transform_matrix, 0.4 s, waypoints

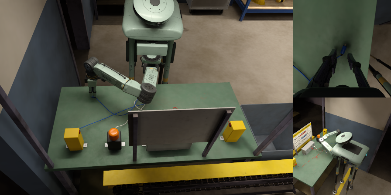R 421 -384 62, 1 -10 -100, -100 -6 -1, 32. Base. Camera 1387 -95 1187, -64 5 -77, 1 100 5
matrix: 0.056 -0.998 0.013 0.421 -0.994 -0.057 -0.097 -0.384 0.098 -0.007 -0.995 0.062; gripper: 0.032
base: 0.000 0.000 0.000

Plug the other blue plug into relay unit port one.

matrix: -0.283 -0.959 -0.034 0.420 -0.954 0.285 -0.094 -0.387 0.100 0.006 -0.995 0.020
